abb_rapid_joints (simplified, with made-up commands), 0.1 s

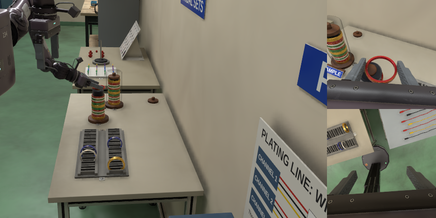R joints -15 147 60 117 -80 60 162, 348 -140 548, 0 0 -100, 0 -100 0, 110. L joints 41 108 -117 108 48 -20 -82, 321 625 199, 79 42 -45, 48 -88 3, 68. Torso joints 920. Base. Camera 736 -1193 858, -4 92 -39, 100 6 5
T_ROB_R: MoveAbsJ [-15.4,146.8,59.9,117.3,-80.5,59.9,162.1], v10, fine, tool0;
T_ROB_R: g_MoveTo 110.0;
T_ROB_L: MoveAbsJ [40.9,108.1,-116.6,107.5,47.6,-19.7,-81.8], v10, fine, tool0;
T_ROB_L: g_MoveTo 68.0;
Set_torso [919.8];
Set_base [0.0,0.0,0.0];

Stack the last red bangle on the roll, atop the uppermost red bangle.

T_ROB_R: MoveAbsJ [-15.6,146.4,59.9,117.8,-80.2,59.5,162.5], v20, fine, tool0;
T_ROB_L: MoveAbsJ [44.0,105.8,-122.2,102.0,52.2,-17.1,-82.4], v300, fine, tool0;
T_ROB_L: g_MoveTo 60.1;
Set_torso [922.5];
Set_base [0.1,0.0,0.0];
